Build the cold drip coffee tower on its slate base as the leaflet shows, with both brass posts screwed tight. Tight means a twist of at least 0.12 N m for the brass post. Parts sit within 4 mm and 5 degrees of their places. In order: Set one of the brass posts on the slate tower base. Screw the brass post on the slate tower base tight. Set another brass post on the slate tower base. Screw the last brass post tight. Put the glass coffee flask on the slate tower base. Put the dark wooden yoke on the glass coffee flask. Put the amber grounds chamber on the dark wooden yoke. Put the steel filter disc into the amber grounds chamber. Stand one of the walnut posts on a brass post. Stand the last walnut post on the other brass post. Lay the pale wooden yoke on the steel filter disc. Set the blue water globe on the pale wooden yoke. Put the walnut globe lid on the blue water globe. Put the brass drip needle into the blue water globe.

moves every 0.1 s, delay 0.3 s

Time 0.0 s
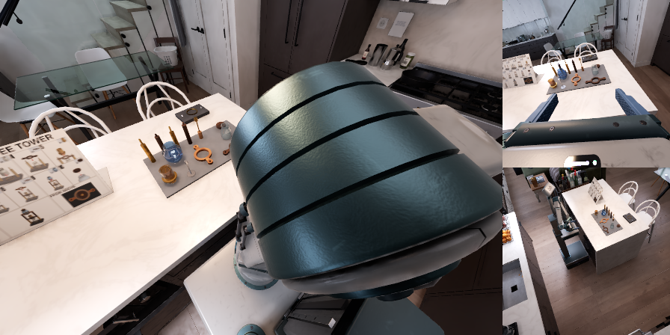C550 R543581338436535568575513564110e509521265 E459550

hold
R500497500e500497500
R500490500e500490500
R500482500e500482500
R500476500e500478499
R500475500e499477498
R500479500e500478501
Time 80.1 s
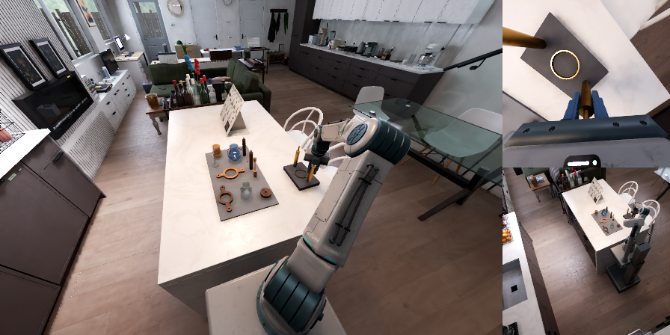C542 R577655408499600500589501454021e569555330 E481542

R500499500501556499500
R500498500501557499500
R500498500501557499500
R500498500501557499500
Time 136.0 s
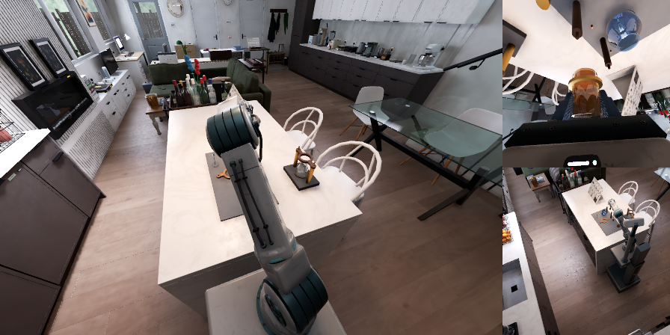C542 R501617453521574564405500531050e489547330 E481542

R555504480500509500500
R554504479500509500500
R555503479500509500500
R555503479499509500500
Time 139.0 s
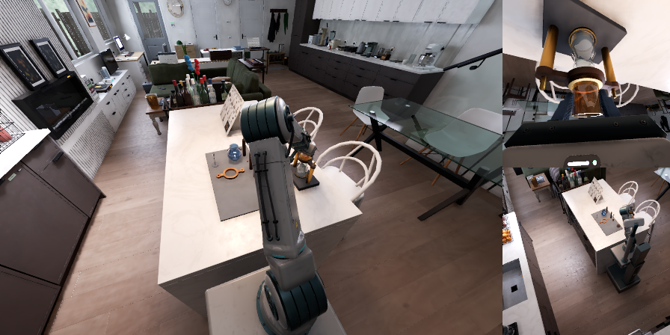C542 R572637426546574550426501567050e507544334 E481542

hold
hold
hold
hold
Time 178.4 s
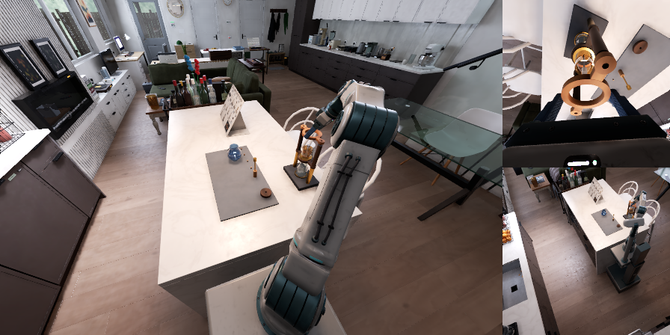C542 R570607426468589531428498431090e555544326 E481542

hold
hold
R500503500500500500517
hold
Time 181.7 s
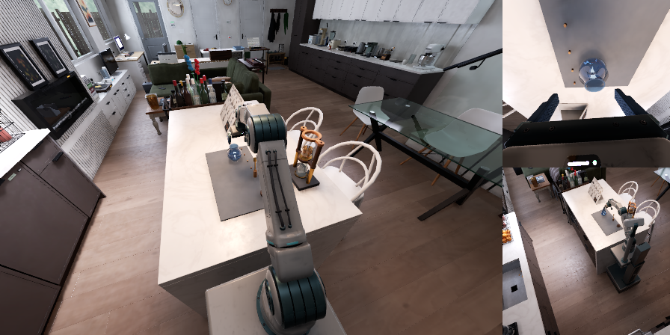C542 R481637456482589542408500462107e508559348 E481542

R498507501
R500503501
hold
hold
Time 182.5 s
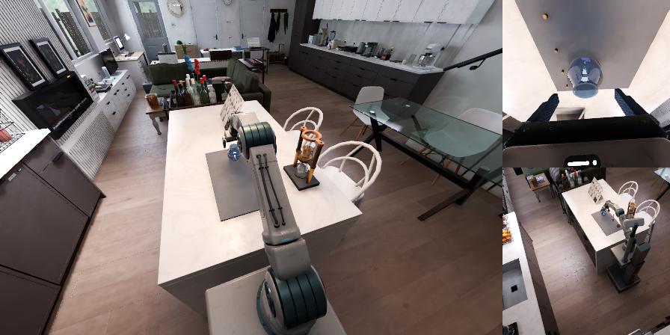C542 R473647460484589542407500464107e502567353 E481542

R498527506
R498527506
R498528506
R498526506
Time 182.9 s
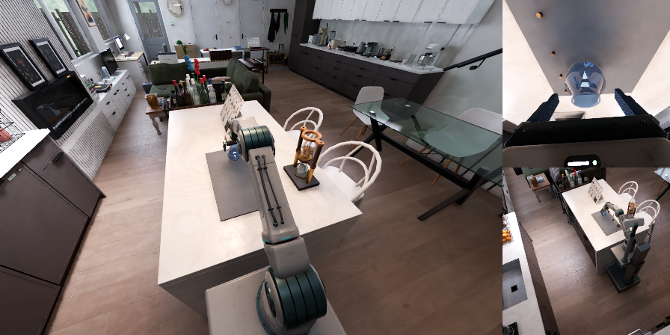C542 R473655461484589542407500464107e502571355 E481542

R498522505
R499513503
hold
hold
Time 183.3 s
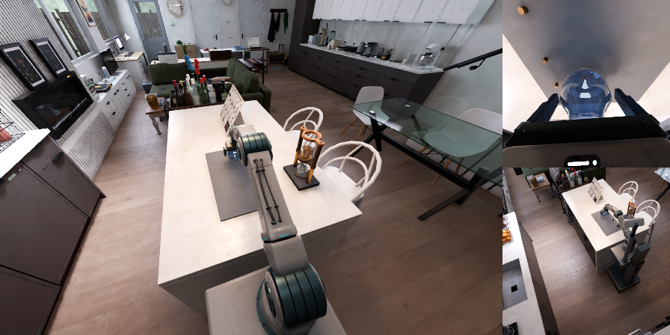C542 R472666464484589542407500464107e501580359 E481542

R500499499500500500460
R500500500500500500460
R499500500500500500460
R499500500500500500490
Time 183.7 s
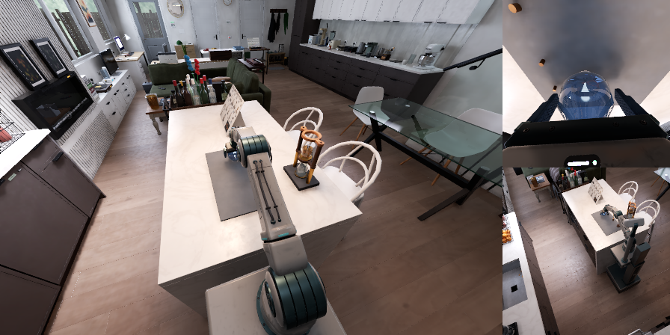C542 R472668464484589542407500464104e501582360 E481542

R500500500500500500490
R500500500500500500490
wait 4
R502487499
R506473498500501500500
R518461494501503500500
R529459489501505500500
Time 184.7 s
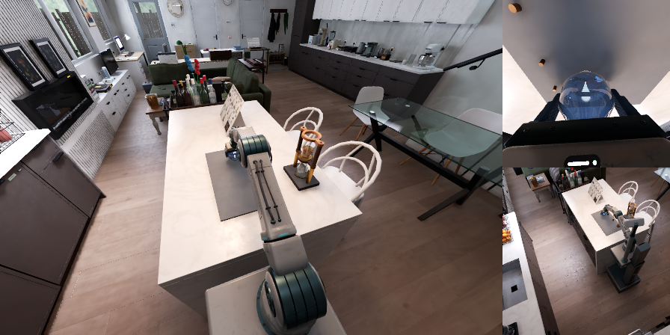C542 R471668464484589542407500464090e501582360 E481542

R536458486500507500500
R538458486500507500500
R538458486500507500500
R539458485500507500500
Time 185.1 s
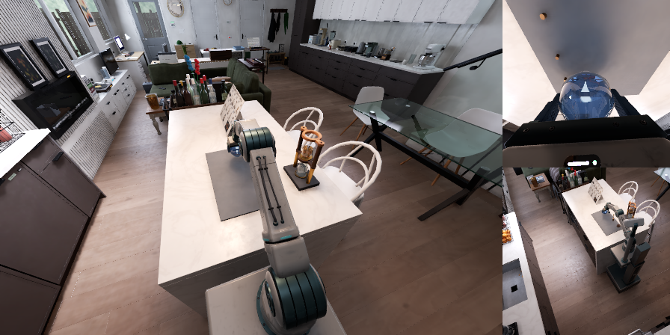C542 R478655462485589543405500468090e504571356 E481542

R539458485499507500500
R538459485499507500500
R538459486500507500500
R537459486500507500500
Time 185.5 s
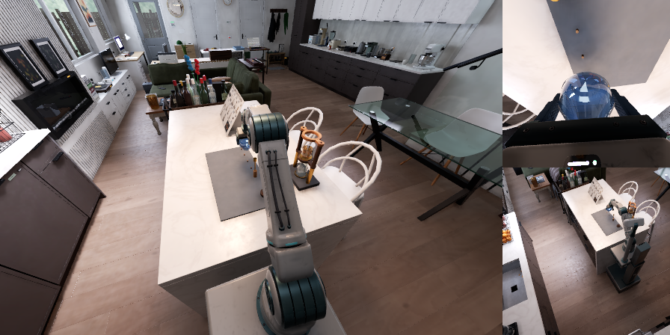C542 R493638456490589545403500477090e510557347 E481542

R538459485500507500500
R538459485500507500500
R539459485500507500500
R539460485500507500500
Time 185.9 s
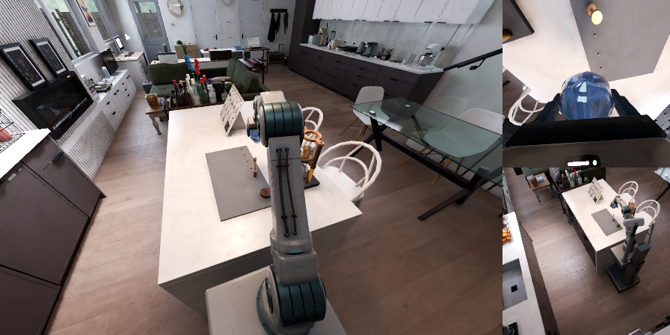C542 R509621450494589545401500487090e516547338 E481542

R541463484500508500500
R543466483500508500500
R545470482500508500500
R547475482500507500500
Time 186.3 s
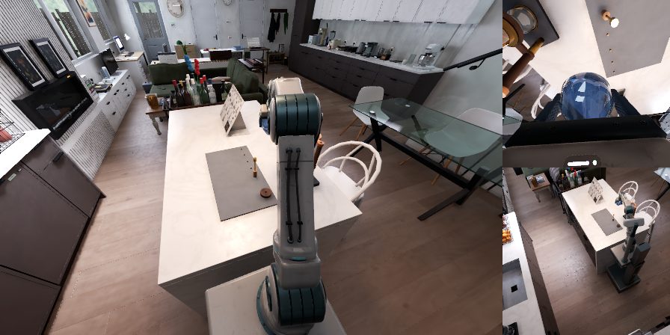C542 R525605444499589545400500497090e520540330 E481542

R550482481500507500500
R552489480500507500500
R552496480500507499500
R549502481500507499500
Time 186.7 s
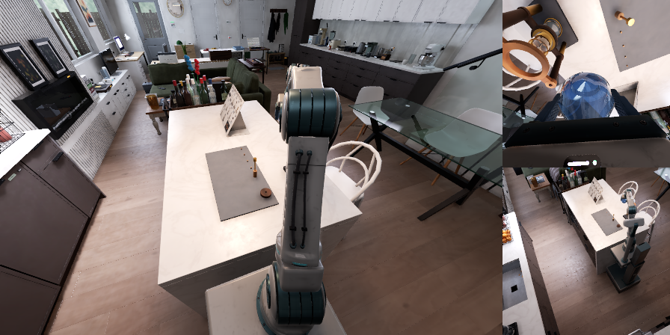C542 R544592437503589545400500508090e525535323 E481542

R537507486500505500500
R524511490
R511510495
R503506498
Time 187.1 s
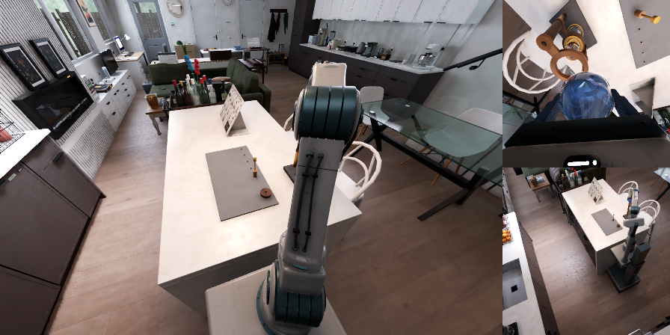C542 R562590430508589545401500517090e531533319 E481542

R499502500
R499501500
R500500500
hold
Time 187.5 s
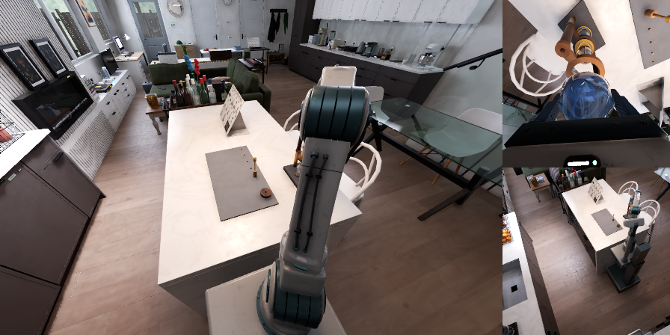C542 R571594426509589545402500520090e533533318 E481542

hold
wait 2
R500505500
R500511500499500500500
R500513500
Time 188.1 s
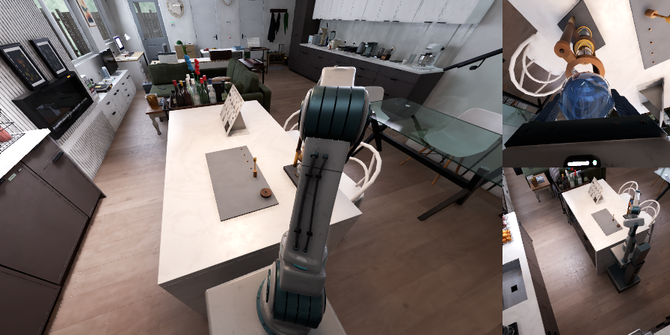C542 R571595426509589544402500520090e533533318 E481542

R499510501
R499511500
R500513499
R500513500
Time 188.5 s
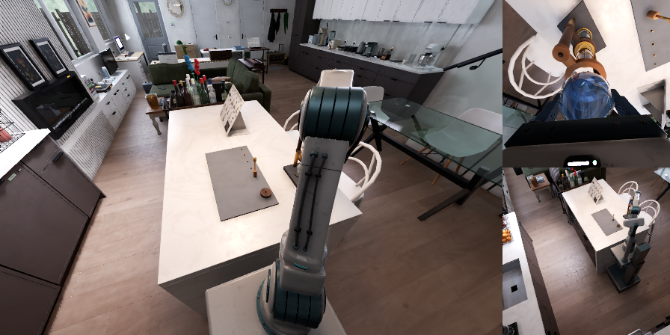C542 R571599426509590544402500520090e533534319 E481542

R500509500
R500505500
R500501499
hold
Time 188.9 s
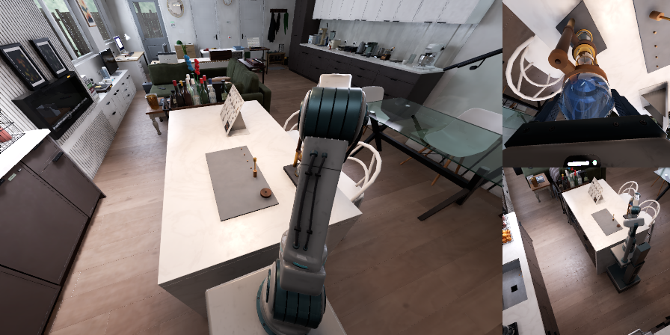C542 R571604426509590544402500520090e533534320 E481542

hold
R500500500500500500516
R500500500
hold
hold
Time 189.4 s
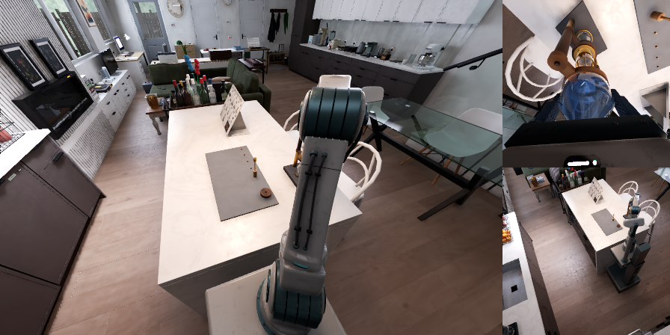C542 R571605426509590544402500520090e533534320 E481542

hold
hold
R499486496
R498471492
R496460489
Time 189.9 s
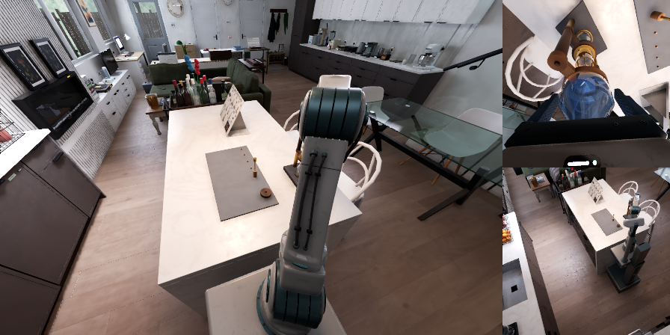C542 R571605426509589544402500520106e533534320 E481542

R492460487500500500496
R481469481500496501500
R469481475500491500500
R462500472499489500500
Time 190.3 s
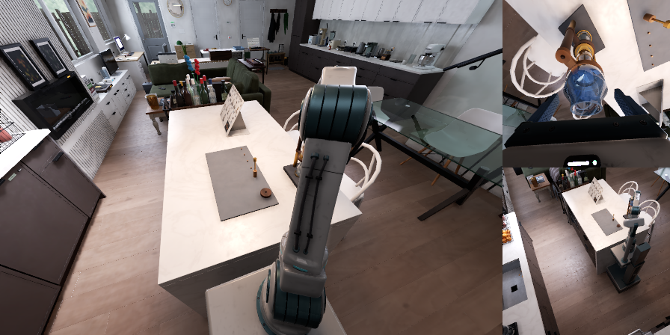C542 R570593423509589544402500520106e532532317 E481542

R461518475499488500494
R466533479499487500500
R470538481499484500500
R472542482498484500500
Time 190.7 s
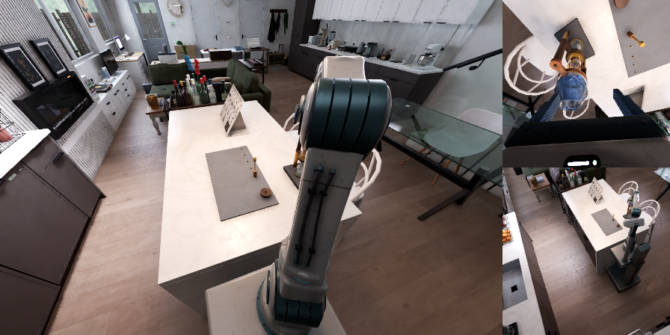C542 R557588413504590544400500508096e529527305 E481542

R474545484498484500496
R475547485499485500500
R476547485499486500500
R477548484499487500500
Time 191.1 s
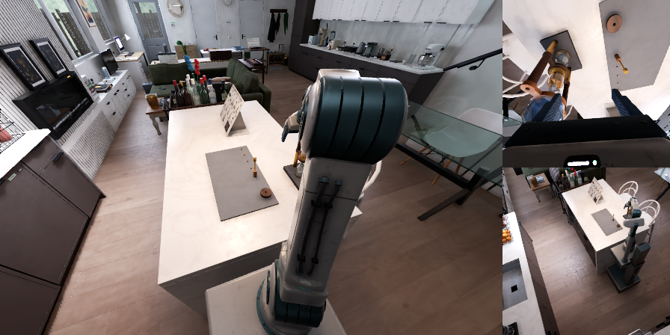C542 R544604405495590543401500486092e527525298 E481542

R477548485499486500495
R477548485499486500500
R478547485499487500500
R477548485499487500500
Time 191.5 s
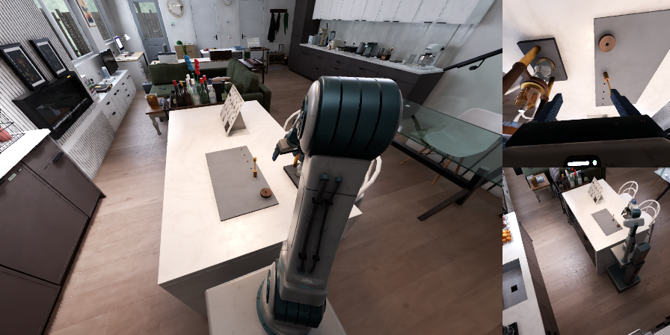C542 R534624399486591540406500467087e527525300 E481542

R478548485499486500496
R479547487500486499500
R481544489500487499500
R486535492
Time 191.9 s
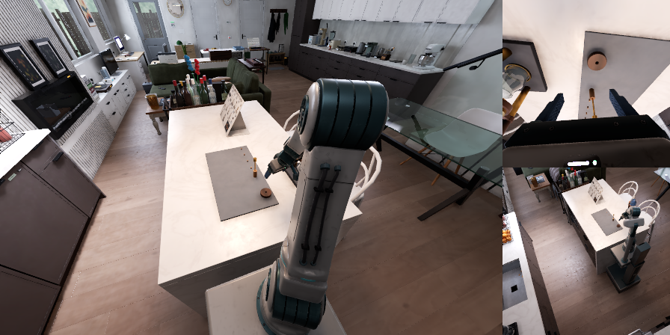C542 R526642393480591536413500451087e529528308 E481542

R492525496500497500500
R496514499
R498508500
hold
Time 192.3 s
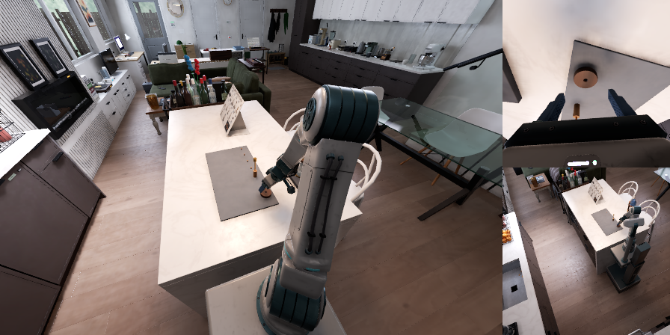C542 R518661388475592532422500437083e535534318 E481542

R500501500
hold
hold
R501511503
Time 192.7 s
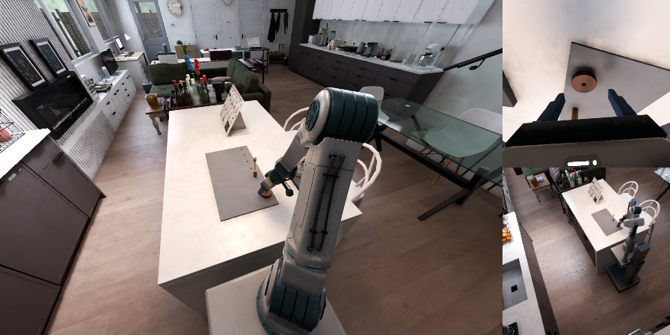C542 R517664388475591532423501437083e538536322 E481542

R502521505
R501526506
R499523504
R498514502
hold
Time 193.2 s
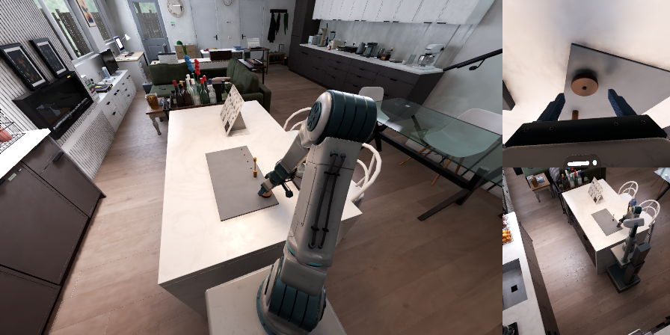C542 R517666389475591531423500437083e541539326 E481542

hold
R500499499500500500460
R500500500500500500460
R500500500500500500460
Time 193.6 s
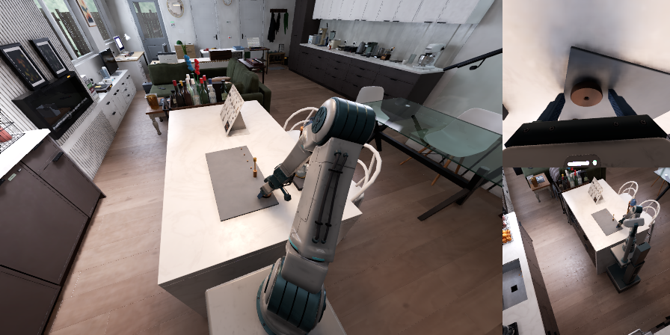C542 R517674390475591531423500437083e545544330 E481542

R500500500500500500490
R500500500500500500490
R500500500500500500490
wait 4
R501487501
R503472502500501500500
R508459505500505500500
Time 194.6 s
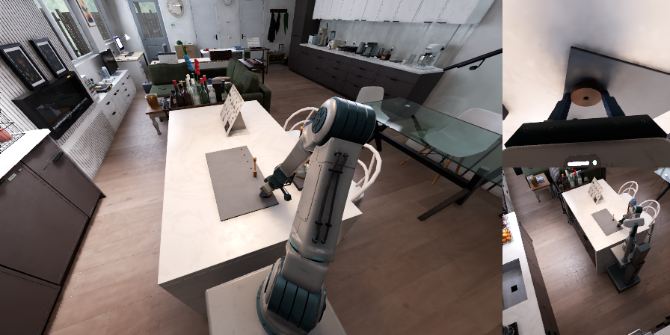C542 R517674390475591531423500437058e545543330 E481542

R513454509500508500500
R518451512500510500500
R520450513500510500500
R520449513500510500500
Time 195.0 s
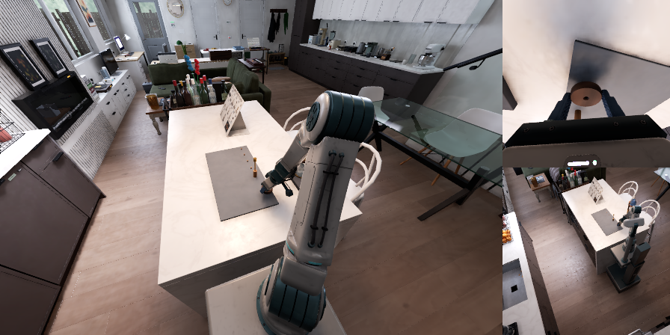C542 R519664392476591532421500439058e538537324 E481542

R520449513500510500500
R520450513500510500500
R520450513500511500500
R520450513500511500500
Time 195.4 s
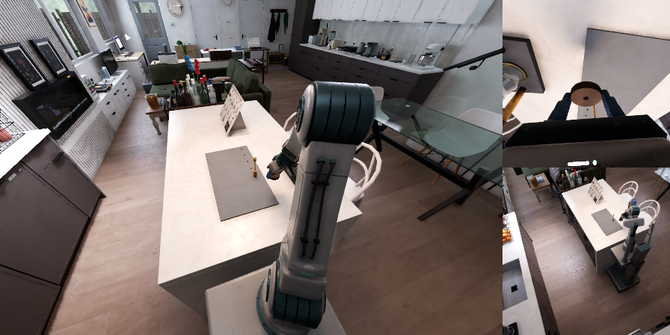C542 R526644397480591535413500451058e529530312 E481542

R520449513500510500500
R521450513500510500500
R520450514500510500500
R520450514500511500500
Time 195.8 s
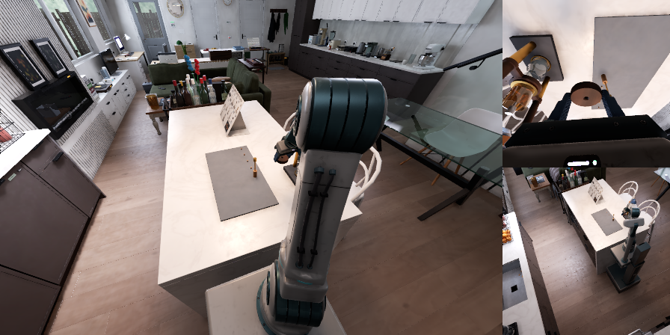C542 R535623402486591538407500464058e527527304 E481542

R521450514500511500500
R523452514500512500500
R526454516500513500500
R529458519500512500500
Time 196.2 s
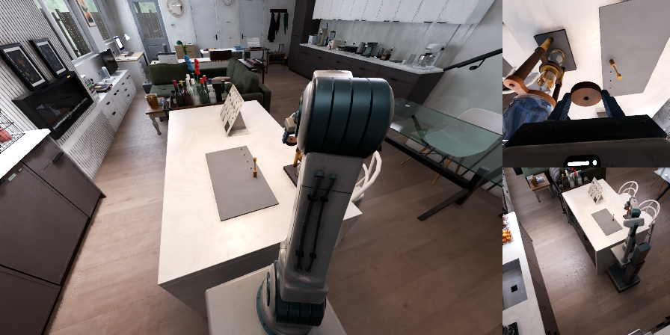C542 R543602408492592539402500479058e526526302 E481542

R533464522500510500500
R537478526500510500500
R539493527501510500500
R531506522501507500500
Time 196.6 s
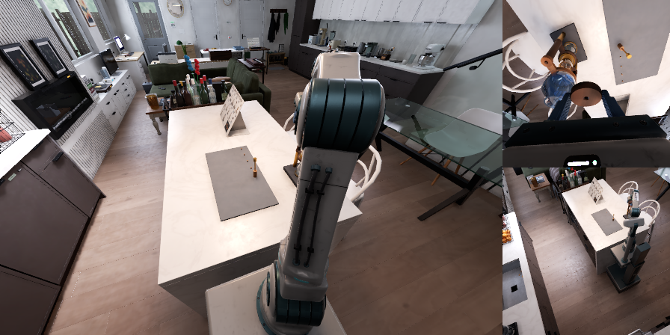C542 R552584414498592540400500494058e528528307 E481542

R520511513
R508509506501501499500
R502506502
R499503500
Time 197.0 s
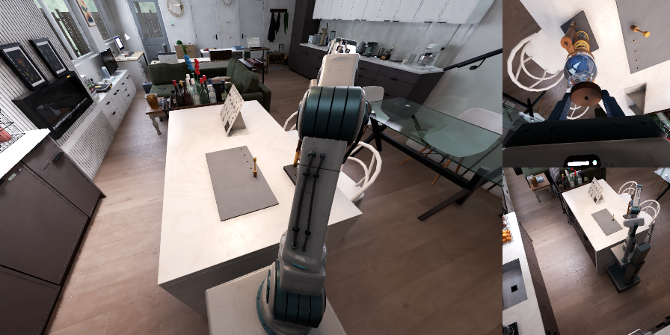C542 R569578424503592540400500509058e533534320 E481542

hold
R500500500
R500500500
hold
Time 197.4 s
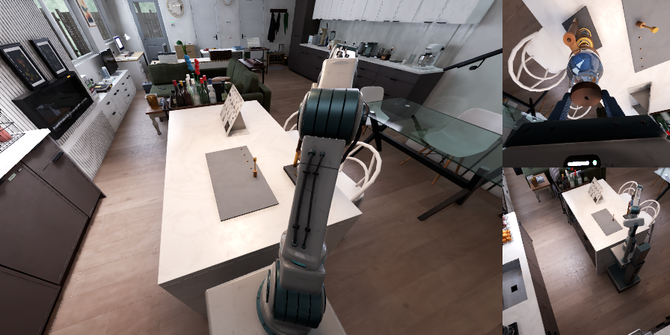C542 R571581426504591540400500510058e533535321 E481542

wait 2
R501507499499500501500
R501513499
R501514499
R500510499
R499507500
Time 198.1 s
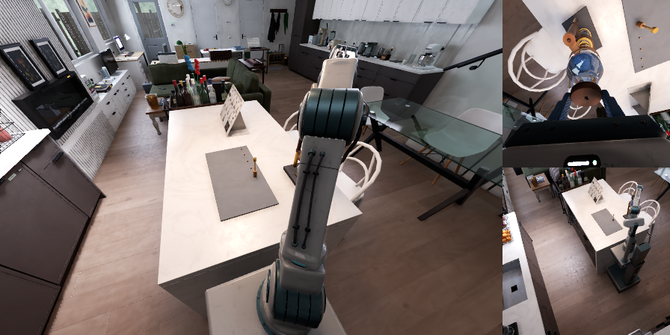C542 R571582426504592540400500510058e534535322 E481542

R499507500
R500505500
hold
hold
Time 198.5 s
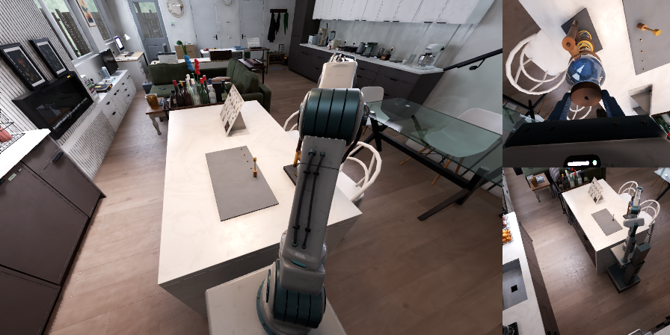C542 R571586426503592540400499510058e534535321 E481542

hold
R500502500499500500516
hold
hold
hold
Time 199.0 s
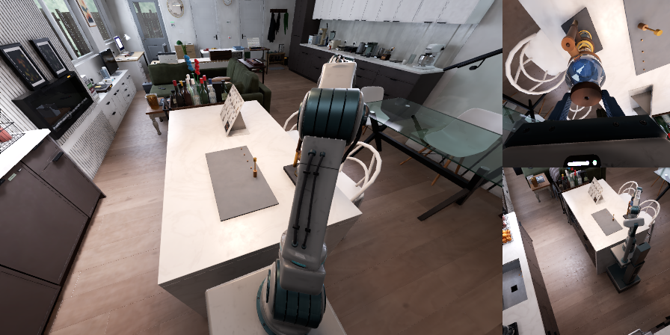C542 R571588426504592540400500510058e533535321 E481542

hold
hold
R498485497
R493472494501500500494
R478470492502497500500
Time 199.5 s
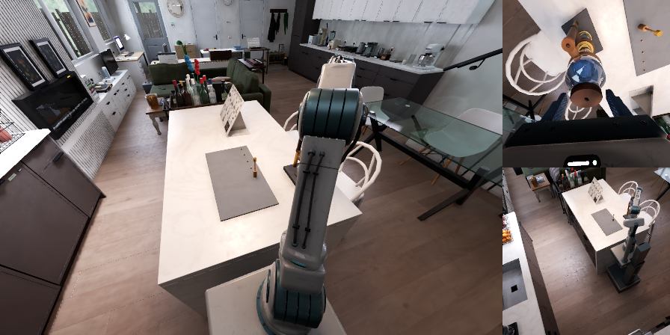C542 R571588426504592539400500510074e533535322 E481542

R463481493502494500492
R454497495502492500500
R452512496502492500495
R454524497502491500500
